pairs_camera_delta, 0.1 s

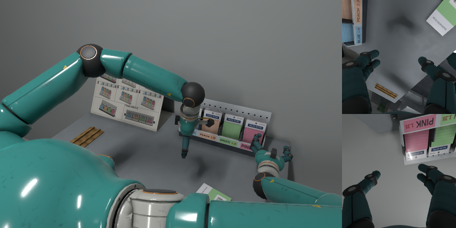R 365 108 833, 42 -40 82, -90 -33 30, 82, tips 0 -50 145, 12 49 147, -12 49 147. L 50 101 824, -4 66 75, -10 74 -66, 85, tips 0 52 145, 12 -50 147, -12 -50 147. Base. Camera 690, -1 -84 -54

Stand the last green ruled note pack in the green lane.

R: position x=+0 y=+0 z=+0 grip=+1 thumb thumb_x=+0 thumb_y=+0 thumb_z=+0 index index_x=+0 index_y=+0 index_z=+0 middle middle_x=+0 middle_y=+0 middle_z=+0 | L: position x=+33 y=+49 z=-23 rotation rx=-5.7 ry=+12.7 rz=+9.7 grip=+1 thumb thumb_x=+0 thumb_y=+0 thumb_z=+0 index index_x=+0 index_y=+0 index_z=+0 middle middle_x=+0 middle_y=+0 middle_z=+0
